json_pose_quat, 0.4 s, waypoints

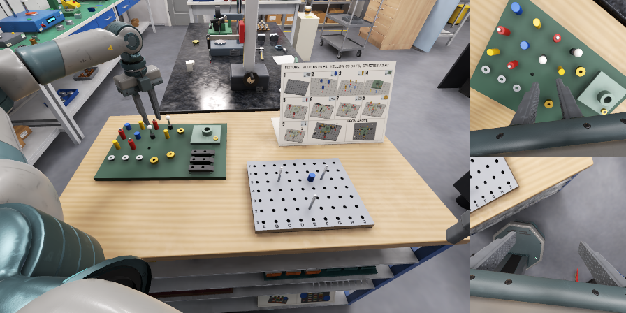R 453 -260 224, 0 0 -100, 0 -100 0, 128. L 515 617 130, 0 -1 -100, 96 -26 0, 34. Base. Head 31 45. Camera 124 43 572, 61 36 -71, 51 -86 0
{"right": {"position": [0.453, -0.260, 0.224], "rotation": [0.000, -1.000, 0.000, 0.001], "gripper": 0.128}, "left": {"position": [0.515, 0.617, 0.130], "rotation": [0.004, 0.795, 0.606, -0.002], "gripper": 0.034}, "base": [0.000, 0.000, 0.000], "head": [0.540, 0.784]}

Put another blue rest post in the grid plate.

{"left": {"position": [0.495, 0.711, 0.088], "rotation": [0.001, 0.802, 0.598, 0.002]}}
